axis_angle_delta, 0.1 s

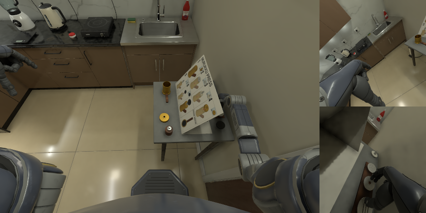R 575 -399 41, 1 -9 -100, 98 -18 2, 52, tips 15 13 124, 24 81 125, 6 81 125, -10 40 66, -22 39 60. L 399 435 469, 0 0 -100, -100 0 0, 72, tips 15 12 123, 15 -105 124, 6 -44 75, -9 -40 67, -22 -39 60. Base. Head 0 57. Camera 103 1 762, 54 0 -84, 0 -100 0

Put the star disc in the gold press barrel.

right position: 1.7 0.0 0.0; rotation: -0.01 -0.03 -1.00 5.7; gripper: 5.3; thumb: 0.0 0.0 0.0; index: 0.0 0.0 0.0; middle: 0.0 0.0 0.0; ring: -0.1 0.0 0.0; little: 0.1 0.0 -0.1
left position: 0.0 0.0 0.0; rotation: -0.95 0.30 -0.01 0.1; gripper: 7.2; thumb: 0.0 0.0 0.0; index: 0.0 0.0 0.1; middle: 0.0 0.1 0.0; ring: 0.0 0.0 0.0; little: 0.0 0.0 0.0
base: 0.0 0.0 0.0
